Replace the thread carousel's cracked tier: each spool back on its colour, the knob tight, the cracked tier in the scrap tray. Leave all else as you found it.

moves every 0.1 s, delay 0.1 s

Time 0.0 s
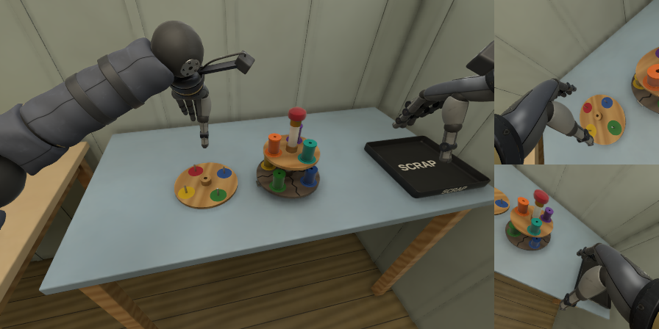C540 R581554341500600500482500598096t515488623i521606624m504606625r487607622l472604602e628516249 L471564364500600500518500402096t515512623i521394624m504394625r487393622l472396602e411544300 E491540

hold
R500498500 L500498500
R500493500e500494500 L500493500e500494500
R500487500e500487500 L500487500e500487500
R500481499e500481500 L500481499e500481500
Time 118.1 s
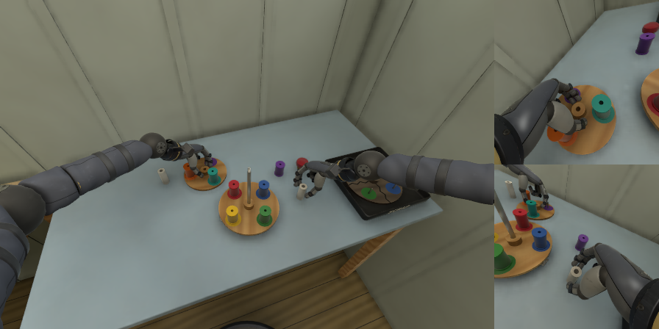C548 R542640355467593484456500590031t515524624i524569625m506570625r490540566l479539559e618559289 L458646380529595489464500407038t515480625i524427625m506427625r490460566l479460560e396579296 E500548

Ri500495500m500496500
Rt500503500i500495500m500496500
Rt500504500i500495500m500496500
Rt500504500i500495500m500496500
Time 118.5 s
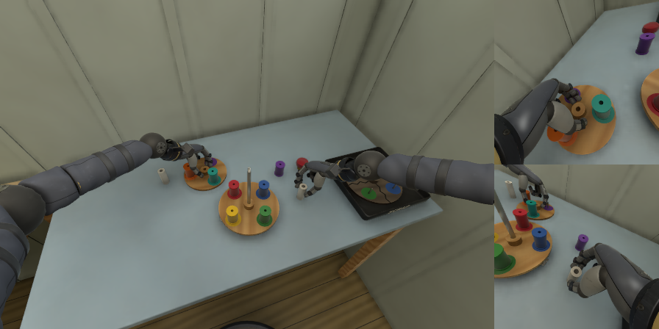C548 R542640355467593484456500590022t515527624i524563625m506565625r490540566l479539559e618559289 L458646380529595489464500407038t515480625i524427625m506427625r490460566l479460560e396579296 E500548

Rt500504500i500495500m500495500
Rt500501500i499499500m500499500
Rt500509497i499496498m500497498r500500498l500500499
Rt501518495i498493497m500494497r500500497l501500497
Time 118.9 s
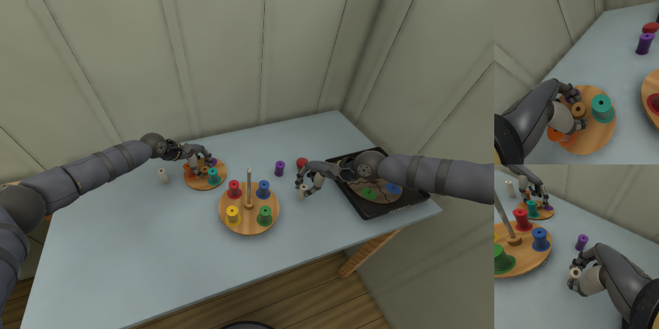C548 R542640355467593484457500590019t515528625i524561626m506562625r490540566l479539559e618559289 L458646380529595489464500407038t515480625i524427625m506427625r490460566l479460560e396579297 E500548

R500499500t502522493i498490496m499491496r500500497
R500492500t502520493r500500497l501501497
R500482500t502520493i498489496m500490496r500500497
R500467500m500490496r500500497l500500498e506483495
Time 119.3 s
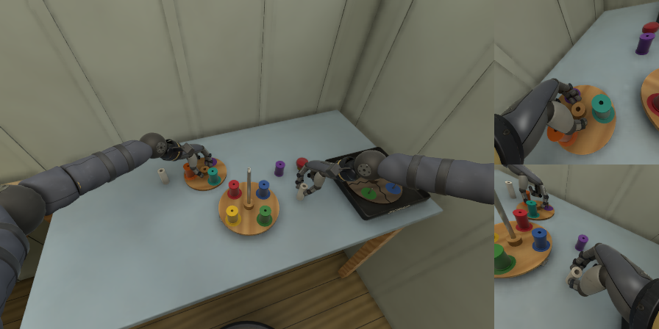C548 R542638355467593484457500590015t515531624i523560625m505562625r490540562l479540556e618558288 L458646380529595489464500407038t515480625i524427625m506427625r490460566l479460560e396579296 E500548

R498455499r500500497l500500498e507477494
R492449498
R485450495r500501497l500501498
R475453493
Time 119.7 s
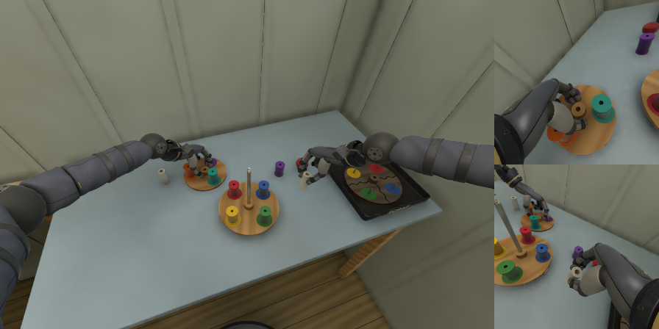C548 R540619354467593484457500590015t515531624i523560625m506562625r490540559l479540554e621549286 L458646380529595489464500407038t515480625i524427625m506427625r490460566l479460560e396579297 E500548

R466458491
R461462489t501519494r500501499l500501499
R460464489e486479515
R460465489
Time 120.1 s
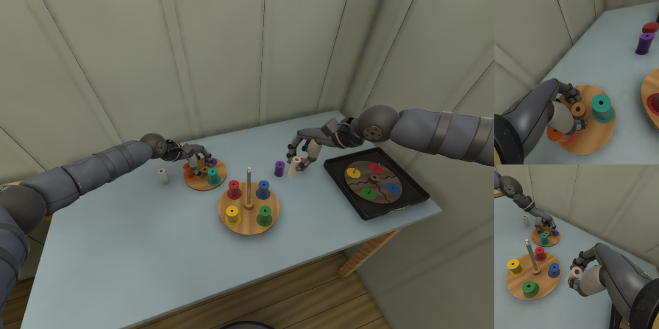C548 R526601350467593484457500590015t515531624i523560625m506562625r490541557l478541552e616541291 L458646380529595489464500407038t515480625i524427625m506427625r490460566l479460560e397579296 E500548

R460465488r499501499l500501499
R459465488
R460467489
R465479490
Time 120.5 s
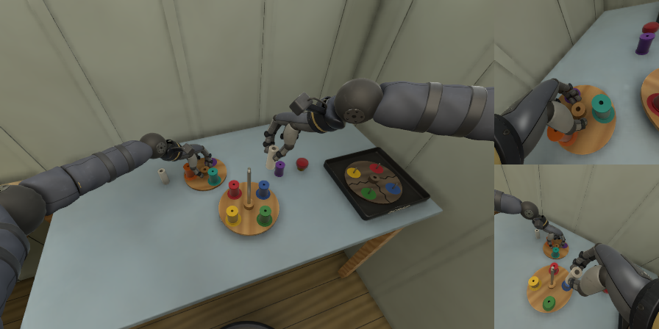C548 R507585344467593484457500590015t515531624i523560625m506562625r490542556l478542551e607533298 L458646380529595489464500407038t515480625i524427625m506427625r490460566l479460560e396579297 E500548

R473492492e482489512
R484503495
R494508498
R500507499
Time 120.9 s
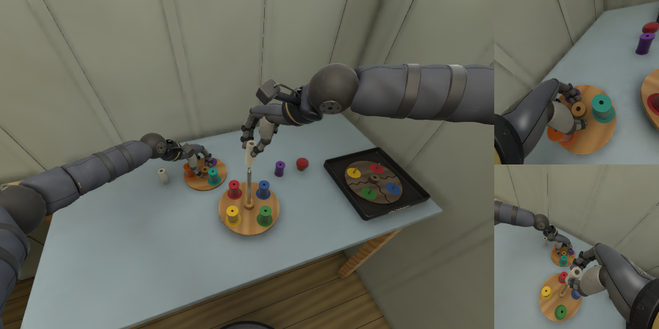C548 R499584342468593484457500590015t515531624i523560625m506562625r490542556l478542551e602531302 L458646380529595489464500407038t515480625i524427625m506427625r490460566l479460560e397579297 E500548

hold
hold
R500500500
hold
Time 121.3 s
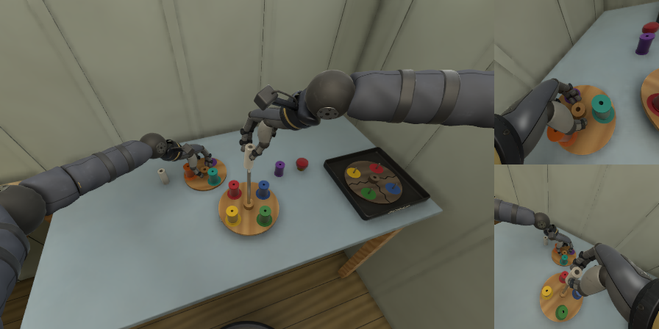C548 R499585342467593484456500590015t515531624i523560625m506562625r490542556l478542551e602531302 L458646380529595489464500407038t515480625i524427625m506427625r490460566l479460560e397579297 E500548

R499501500503500496500
R499503499505501493500
R498504499503500494500t500519493i499490497r500501499
R499504499
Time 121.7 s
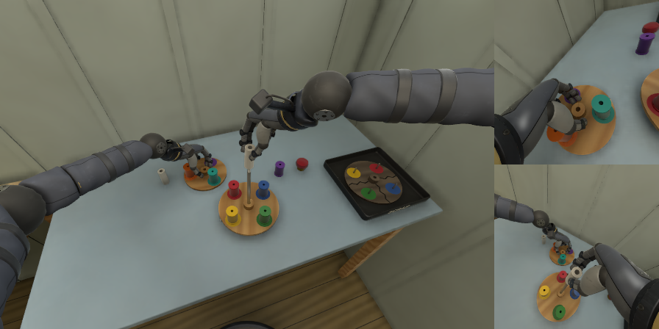C548 R499586342474596488457499590015t515531624i524560625m506562625r490542556l478542551e600530303 L458646380529595489464500407038t515480625i524427625m506427625r490460566l479460560e397579297 E500548

R500505499
R501505499
R501505500
R500505500
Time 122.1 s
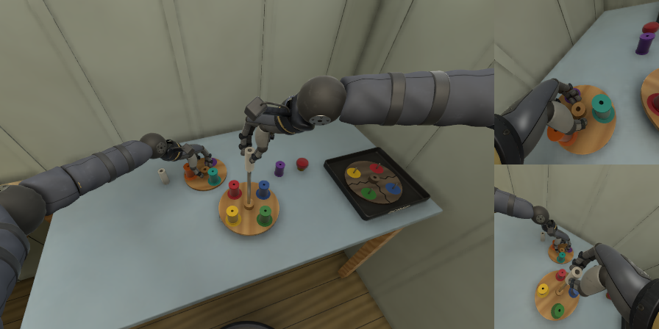C548 R499588342474596488457500590015t514531624i524559625m506562625r490543556l478542551e599531304 L458646380529595489464500407038t515480625i524427625m506427625r490460566l479460560e396579296 E500548

R499505500
R500504500
hold
R500501500
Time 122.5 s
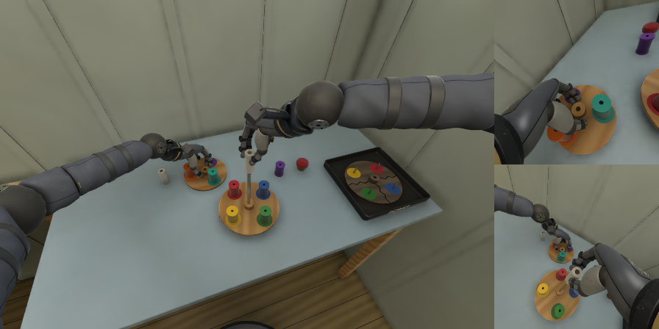C548 R499590342474596488457500590015t514531624i524559625m506562625r490543556l478542551e600532304 L458646380529595489464500407038t515480625i524427625m506427625r490460566l479460560e397579296 E500548

hold
hold
R500509500
R500520499
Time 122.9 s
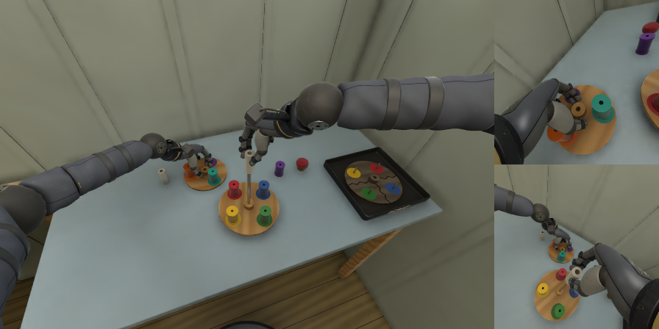C548 R499593342474596488457500590015t514531624i524559625m506562625r490543556l478542551e599533304 L458646380529595489464500407038t515480625i524427625m506427625r490460566l479460560e397579297 E500548

R501531499
R501537500e497520505
R500540500e497521505
R500540499t502519494m500489495e495523505
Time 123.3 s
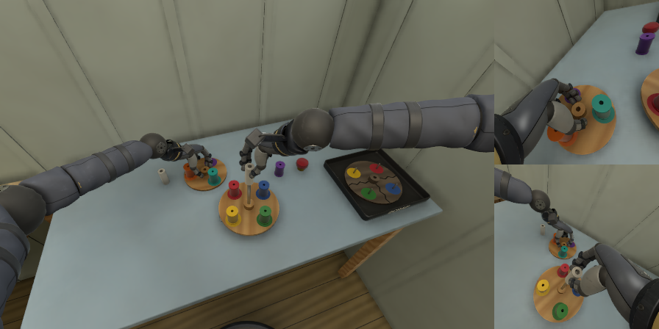C548 R499607342474596488456500590014t514531624i524559625m506562625r490543556l478542551e598541306 L458646380529595489464500407038t515480625i524427625m506427625r490460566l479460560e397579296 E500548

R501540500e496526504
R501539500e497526503 Le500499500
R500535500e496523502
R500529500e497520501
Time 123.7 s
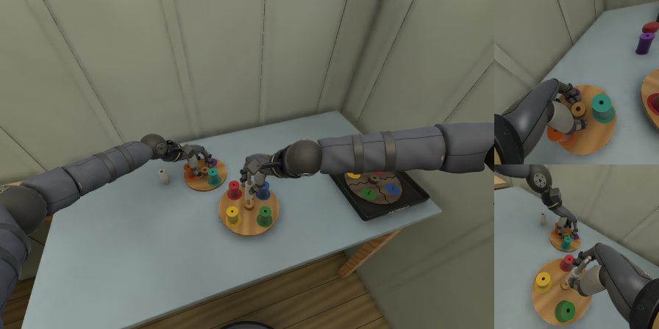C548 R499623342474596488456500590015t515531624i525559625m506562625r490543556l478542551e597551307 L458647380529595489464500407038t515480625i524427625m506427625r490460566l479460560e397579296 E500548

R501519499e499512500
R501510499
R500504500
R500502500
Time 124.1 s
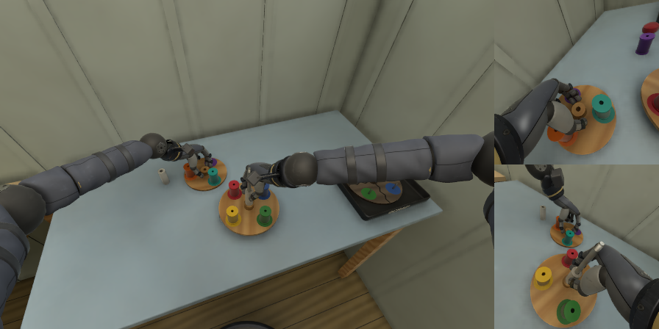C548 R499629342474596488457500590015t515531624i525559625m506562625r490543556l478542551e596555308 L458646380529595489464500407038t515480625i524427625m506427625r490460566l479460560e397579297 E500548

hold
hold
Rt501510497i498495498m500495498 Lt500495500i500505500m500505500
Rt500501500i500499500m500499500
Rt500499500i500501500m500501500 Lt500495500i500505500m500506500
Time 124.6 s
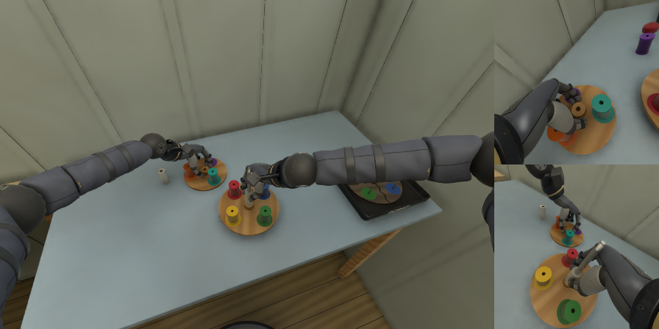C548 R499629342474596488457499590017t515530624i525560626m506563625r490543556l478542551e596555308 L458646380529595489464500407029t515475625i524431625m506431626r490460566l479460560e397579297 E500548

Rt500497500i500503500m500503500 Lt500495500i500505500m500506500
Rt500497500i500504500m500504500 Lt500495500i500505500m500506500
Rt500492500i500511500m500508500r500499502l500499501 Lt499500500i500505500m500500499
Rt500489500i500515500m500511500r500498506l501498505 Lt500494498i499502499m500503498
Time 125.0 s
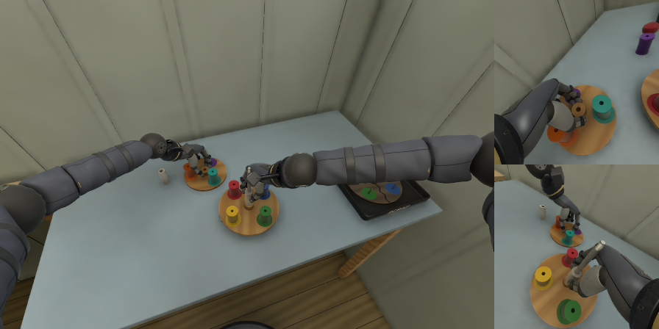C548 R499629342474596488457500590026t515526624i525565626m506568625r490542556l478542551e596555308 L458646380529595489464500407026t515475625i524435626m506433626r490460566l479460560e397579297 E500548

Ri499511500r500499504l500499503 Lt501486496i499505498m500507497r500500498l500500498
Rr500498504l501498505 Lt502479494i499507498m499510497r500500497
Rr500499505l500500503 Lt501484495i499506498m499509497r500500497l501500497
Lt501484496r500500497
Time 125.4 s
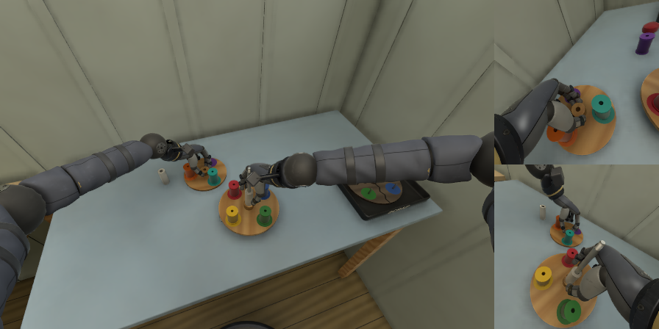C548 R499629342474596488457500590044t515517624i524576626m506576625r490540562l478540557e596555308 L458646380529595489464500407023t515473624i524435625m506434625r490460563l479460557e397579297 E500548

Rr500501503l500500502 Lt501485496i499506498r500500497l501499498
R500494500r500500502 L500495500r500500497l500500498
R501485500r500500501 L500488500
R507479502l501500501 L500474500r500500497l500500498
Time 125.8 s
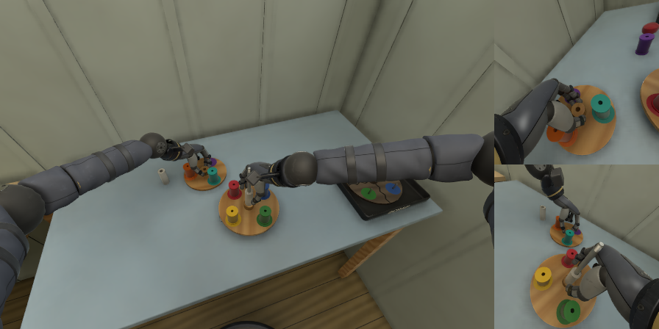C548 R499625342474596488457499590045t515517624i524576626m506577625r490540566l478540559e597553307 L458643380529595489464500407023t515473624i524435625m506434625r490460560l479460555e396578296 E500548

R518481507 L500460500e490479502
R531488511501500499500l501499501 L500450500t501482495i499507498m500509497r500499498l500499498
R541497511502500496500 L501446499t501480494i499508498m500510496r500499498l500499498
R546505507503499493500e522489483 L501445500t502478493i498509497m500511496e494487500
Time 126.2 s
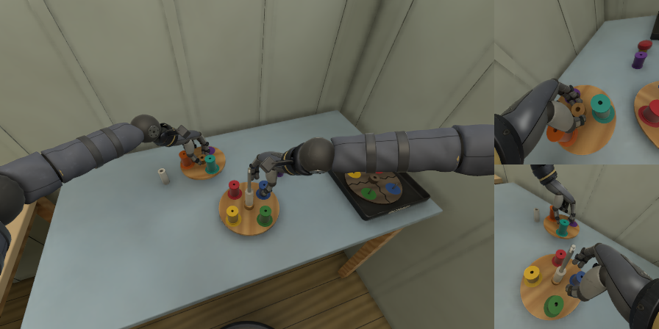C548 R511621346477597490457499590045t515517624i524576626m506577625r490540566l479539560e604547302 L458625380529595489464500407023t515472624i524435625m506434625r490459558l478459552e391569297 E500548

R548510503504498490500e521490482 L500445500r499499499l500499499e493475501
R547511500505498489500e520494482 L501447498l500499499e494470503
R547511499505498489500e520497481 L505446495r500498499e495472502
R542510499505498490500e516499483 L514454486
